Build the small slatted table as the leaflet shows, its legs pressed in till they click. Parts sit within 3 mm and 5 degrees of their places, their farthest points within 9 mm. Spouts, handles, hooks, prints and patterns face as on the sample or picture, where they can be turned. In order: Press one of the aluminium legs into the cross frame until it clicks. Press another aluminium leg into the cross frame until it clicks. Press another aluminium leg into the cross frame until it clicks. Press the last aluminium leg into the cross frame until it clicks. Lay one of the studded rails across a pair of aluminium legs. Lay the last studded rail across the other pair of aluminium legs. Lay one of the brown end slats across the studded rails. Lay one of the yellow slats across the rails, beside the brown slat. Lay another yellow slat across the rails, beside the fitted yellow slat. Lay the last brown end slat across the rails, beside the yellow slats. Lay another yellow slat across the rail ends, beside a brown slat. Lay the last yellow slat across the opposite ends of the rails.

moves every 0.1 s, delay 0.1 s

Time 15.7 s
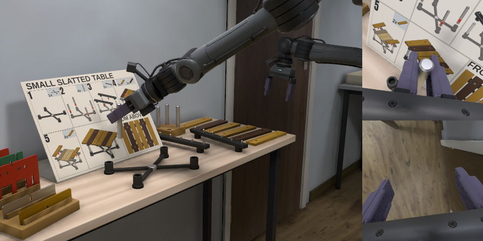C513 R594577672484599499429489569094e679533624 L444567531419556516519500598018e555490481

L486521473500495500500
L492521484
L497518492
L499510497
hold
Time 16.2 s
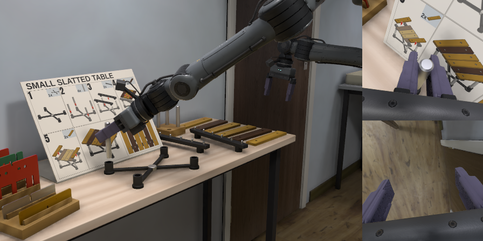C513 R594577672484599500429489569094e679533624 L439577521418556511514500599018e554495487

hold
hold
L500505500
L500509500
L500511500
L500510500500499501500
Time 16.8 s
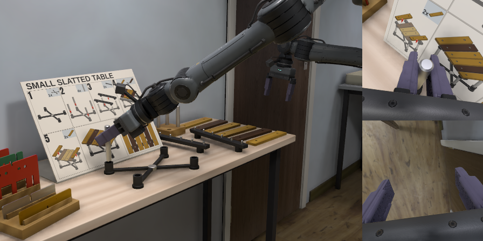C513 R594577672484599499429489569094e679533624 L439579520418556511514500599018e554497490

hold
L500502500500500500500
L500500500
hold
L500501500
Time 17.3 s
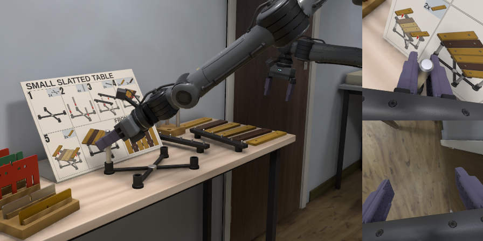C513 R594577672484599499429489569094e679533624 L439582520417555511513500599018e554499492

L500505500
L500509500
L501512500
L502513500
L503512500
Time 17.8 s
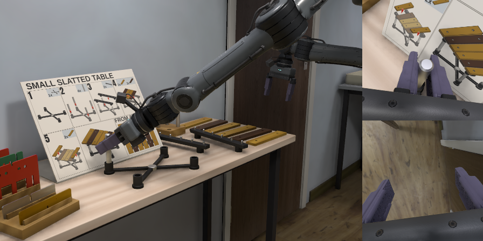C513 R594577672484599499429489569094e679533624 L439585520418555511513500599018e554501495

L507516500
hold
L508516500
hold
hold
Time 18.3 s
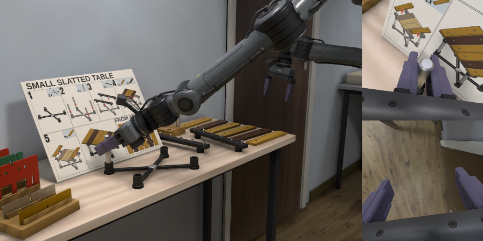C513 R594577672484599499429489569094e679533624 L438586520416553511513500599018e554502497

L506510500
L504504500
L502499500
L501495500
L500494500
L499496499
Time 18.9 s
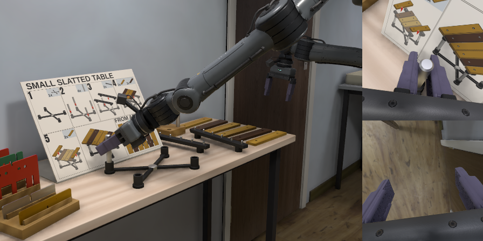C513 R594577672484599499429489569094e679533624 L439585521417555511513500599018e554501495

hold
hold
L499502500500500500518
L499505500
hold
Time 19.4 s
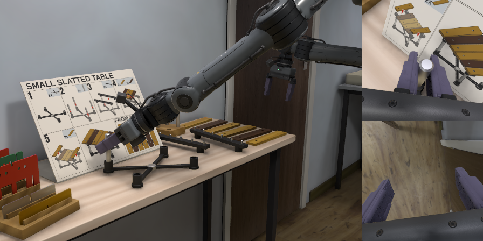C513 R594577672484599499429489569094e679533624 L439585520417555511513500599018e554500495

hold
hold
hold
hold
hold
L506496499
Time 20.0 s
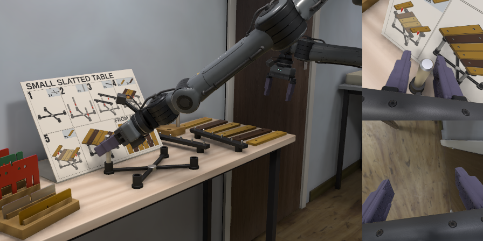C513 R594577672484599499429489569094e679533624 L439585521417555511513500599036e554501496

L514490498
L523481495
L531475497
L535476507500502500500
L536480519500504499500
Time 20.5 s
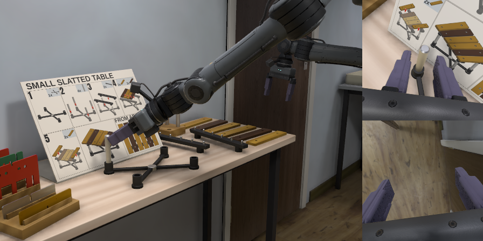C513 R594577672484599499429489569094e679533624 L450576520417555511514501599036e559494480

L534485532500506499500
L531488540500507500500
L530492545500508500500
L529495546500508499500
L527495548501508499500
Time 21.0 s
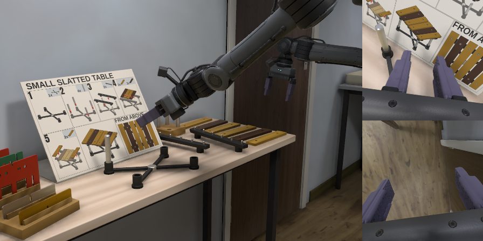C513 R594577672484599499429489569094e679533624 L468569540420556521526501597036e562488472

L524495549501507500500
L523497549500507500500
L523499549500508500500
L521499549500507500500
L520501550500507499500
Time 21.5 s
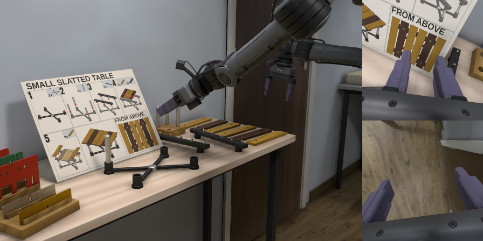C513 R594577672484599500429489569094e679533624 L481568567424556532539500592036e561494478

L519502552500508499500
L518503551500508500500
L518505551500508500500
L517507550500507500500
L515508549500507500500
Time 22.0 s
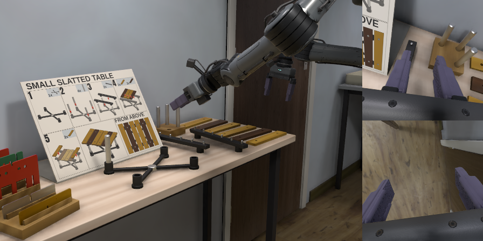C513 R594577672484599500429489569094e679533624 L491569595430557542552500586036e559504492

L513509546500507499500
L508511541500506499500
L503514534500505500500
L499514523500503500500
L497513513
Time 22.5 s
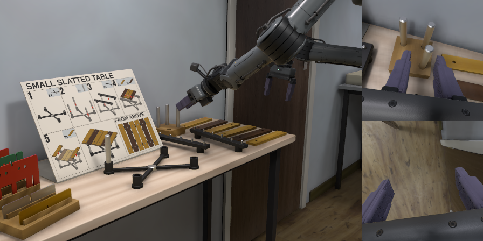C513 R594577672484599500429489569094e679533624 L495576618435557550561500579036e558510510

L497508505500501500500
hold
hold
L500500500
L499501501
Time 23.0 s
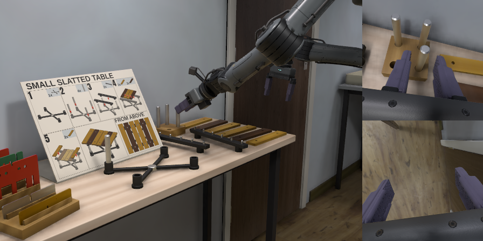C513 R594577672484599499429489569094e679533624 L494578620436558550562500579036e558512514

L496505504
L491509507
L488512510
L487513511500500500464
L488512510
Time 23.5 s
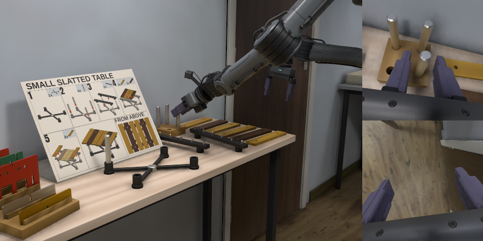C513 R594577672484599500429489569094e679533624 L490583623436558551562500579036e558512520

L491510507
L495505504
L499502501
hold
hold
hold
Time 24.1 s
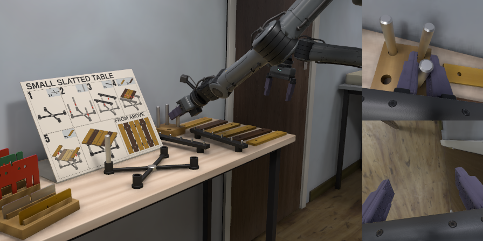C513 R594577672484599499429489569094e679533624 L486586626436557551562500579018e558513527

hold
L500492500
L500482499
L498470494500499500500
L496463486500497500500
L495465472500495500500e496491465
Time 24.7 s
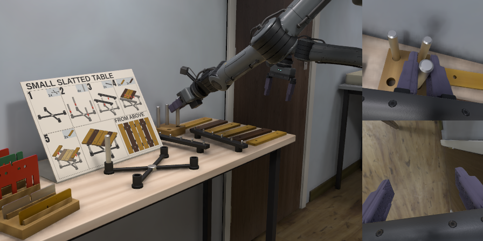C513 R594577672484599499429489569094e679533624 L486577624435558549561500580018e556511522

L493471458500494500500e500491459
L492479450500493500500
L491484447500492500500
L490489446500492500500
L490494446500492500500
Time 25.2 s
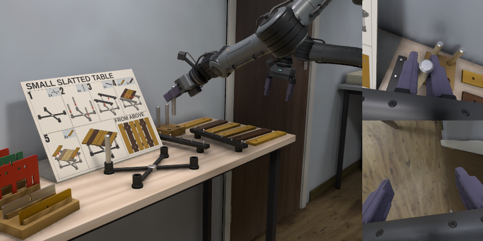C513 R594577672484599499429489569094e679532624 L483564602430558542551500586018e556505500

L491500446500492500500
L491506446500492500500
L491511446500492500500
L491516448500492500500
L492520456500493501500
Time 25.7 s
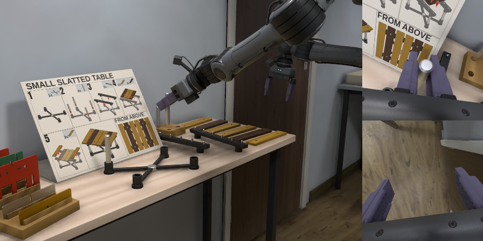C513 R594577672484599499429489569094e679532624 L478566569424558529536500593018e560497482

L494523466500494501500
L497522480500496500500
L499518491
L500511497
hold
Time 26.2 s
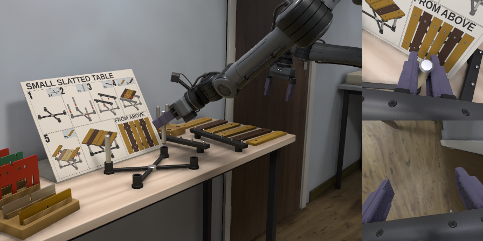C513 R594577672484599499429489569094e679532624 L476577556422558524529500596018e563498480

hold
hold
L500504500
L501508500
L501510501
L500509501
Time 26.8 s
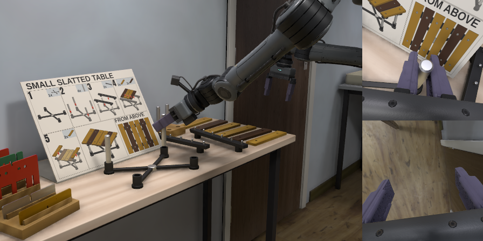C513 R594577672484599499429489569094e679532624 L476579556422558524529500596018e563499481

L500505500
L500502500
hold
hold
L500504500
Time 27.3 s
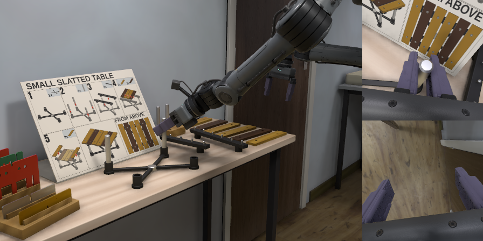C513 R594577672484599499429489569094e679532624 L476582556422558524529500596018e563501482

L500510500
L501513500
L502513500
L503512499
L506515498
